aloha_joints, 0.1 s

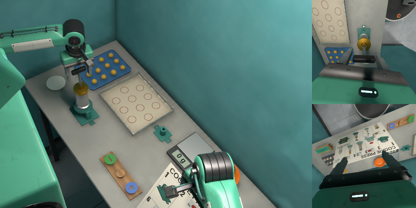R joints 65 50 -73 124 -104 97 -109, 459 -200 398, 0 0 -100, 0 100 0, 110. L joints -15 52 6 118 53 -97 107, 384 465 261, 0 -1 -100, -100 4 0, 71. Torso joints 896. Base. Camera 131 -398 1281, 35 48 -80, 87 -48 9
[-0.260, 0.916, 0.106, 2.062, 0.928, -1.690, 1.860, 0.64, 1.134, 0.868, -1.267, 2.172, -1.822, 1.695, -1.896, 1.00, 0.896, 0.000, 0.000, 0.000]

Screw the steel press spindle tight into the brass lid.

[-0.244, 0.838, 0.147, 2.064, 0.870, -1.759, 2.330, 0.64, 1.135, 0.867, -1.267, 2.172, -1.822, 1.696, -1.896, 1.00, 0.896, 0.000, 0.000, 0.000]
